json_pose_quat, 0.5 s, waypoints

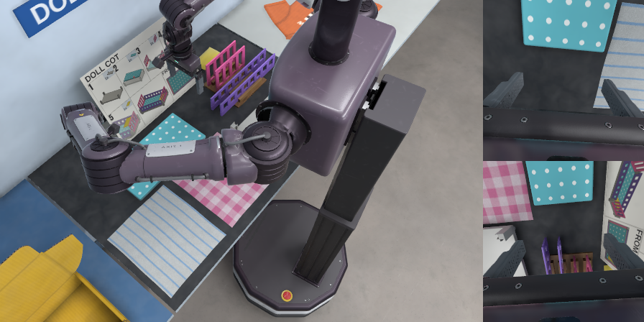R 505 -70 225, -1 0 -100, 99 -15 -1, 110. L 561 300 125, 0 0 -100, -99 15 0, 110. Base. Camera -89 605 1203, 25 -44 -86, -87 -50 0
{"right": {"position": [0.505, -0.070, 0.225], "rotation": [0.003, -0.759, -0.652, 0.001], "gripper": 0.110}, "left": {"position": [0.561, 0.300, 0.125], "rotation": [0.000, -0.653, 0.757, 0.000], "gripper": 0.110}, "base": [0.000, 0.000, 0.000]}

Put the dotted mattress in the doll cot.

{"right": {"position": [0.505, -0.069, 0.151], "rotation": [0.003, -0.759, -0.652, 0.003], "gripper": 0.065}, "left": {"position": [0.562, 0.299, 0.100], "gripper": 0.065}}
